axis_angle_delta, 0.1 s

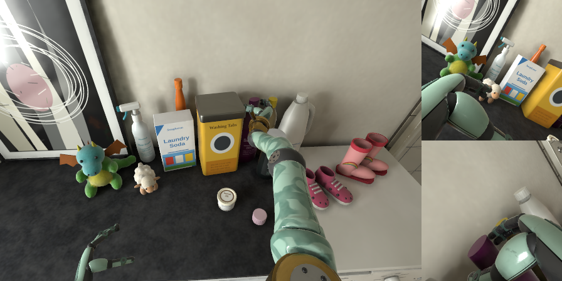R 447 -684 287, 89 -44 -11, -44 -90 0, 55, tips 13 5 105, 18 73 106, 3 73 105. L 428 -91 171, -17 -95 -26, -98 18 0, 81, tips 13 10 103, 18 -89 104, 3 -89 105. Camera 114 -68 716, 50 -56 -67, -75 -67 0

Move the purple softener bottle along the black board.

right position: 0.9 -0.3 -0.1; rotation: 0.69 0.38 -0.61 0.3; gripper: 5.6; thumb: 0.0 -0.1 0.0; index: 0.0 0.0 0.0; middle: 0.0 0.0 0.0
left position: -0.1 0.0 0.0; rotation: -0.33 0.61 -0.72 0.1; thumb: 0.0 0.0 0.0; index: 0.0 -0.1 0.0; middle: 0.0 0.0 0.0
